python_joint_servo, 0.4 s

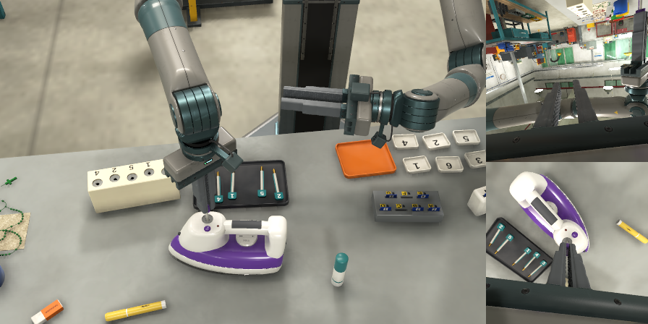R joints 97 23 -114 47 -71 79 -18, 799 -290 1029, -1 -1 -100, 63 -78 0, 5. L joints 47 14 -41 85 116 -60 -64, 615 -128 1143, -15 -99 -1, 99 -15 0, 24. Torso joints 798. Camera 1455 -178 1916, -65 -4 -76, -3 100 -2
right.servo_j([1.688, 0.401, -1.997, 0.829, -1.235, 1.376, -0.311])
right.gripper.move(0.005)
left.servo_j([0.820, 0.247, -0.715, 1.481, 2.030, -1.053, -1.109])
left.gripper.move(0.024)
torso.move(0.798)

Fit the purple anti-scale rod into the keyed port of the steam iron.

right.servo_j([1.667, 0.400, -1.998, 0.824, -1.240, 1.358, -0.313])
right.gripper.move(0.000)
left.servo_j([0.821, 0.247, -0.715, 1.480, 2.031, -1.054, -1.109])
